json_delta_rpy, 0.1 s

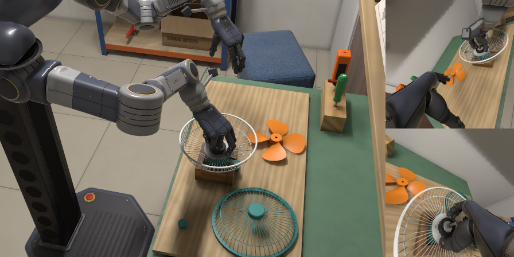R 512 -16 119, 0 -1 -100, 90 -43 0, 54, tips 15 12 125, 24 81 126, 6 81 126, -10 41 66, -21 39 60. L 481 257 218, 0 -1 -100, -81 58 0, 96, tips 15 12 123, 24 -106 124, 7 -106 125, -10 -40 66, -21 -39 60. Base. Camera 642 -917 1052, -16 70 -69, 98 22 0

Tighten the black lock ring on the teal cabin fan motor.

{"right": {"position": {"x": 0.1, "y": -0.5, "z": 0.0}, "rotation": {"roll": 0.2, "pitch": 0.4, "yaw": 10.9}}}
